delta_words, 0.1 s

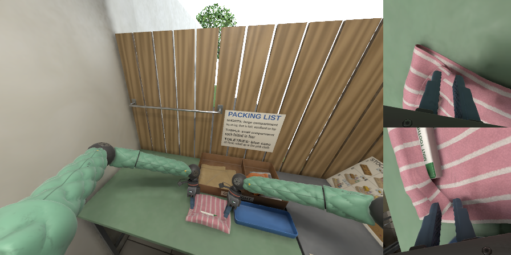R 198 789 430, -38 84 -39, 22 49 84, 18. L 4 790 480, -2 87 -50, 21 49 84, 18. Base. Camera 822, 0 46 89, 100 0 0

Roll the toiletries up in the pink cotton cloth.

R up 1 away 2 tipaway 1 L right 1 up 1 away 2 tipaway 1 B500500500
